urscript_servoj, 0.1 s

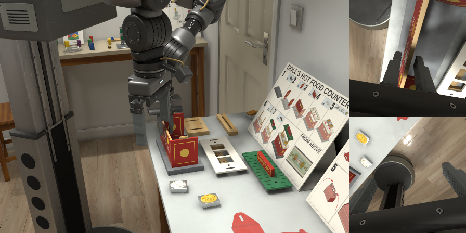R joints 97 43 -109 113 -75 -1 159, 475 -296 329, 0 0 -100, 0 -100 0, 110. L joints 69 8 -123 107 -61 -30 131, 324 92 108, 0 0 -100, 83 56 0, 22. Torso joints 944. Base. Camera 806 -953 691, -36 83 -42, 93 37 -4
servoj([1.6954, 0.7440, -1.9036, 1.9646, -1.3070, -0.0088, 2.7756]) # right
rq_move(0) # right
servoj([1.1992, 0.1387, -2.1409, 1.8622, -1.0609, -0.5293, 2.2891]) # left
rq_move(203) # left
set_torso([0.944])
set_base([0.000, 0.000, 0.0000])

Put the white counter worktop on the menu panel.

servoj([1.2325, 0.1410, -2.1224, 1.9206, -1.1030, -0.5184, 2.3472]) # left
set_base([0.000, 0.000, 0.0002])
